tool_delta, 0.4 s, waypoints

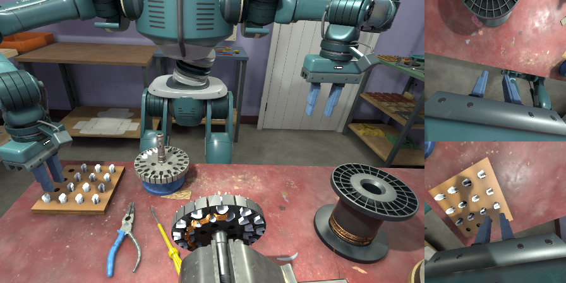R -333 368 394, 0 100 0, -19 0 -98, 20. L 261 226 513, 1 100 1, -100 1 0, 33. Base. Camera 432, 2 53 85, 100 -4 0

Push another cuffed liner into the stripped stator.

R483515505500500477500 L500500500 B500500500
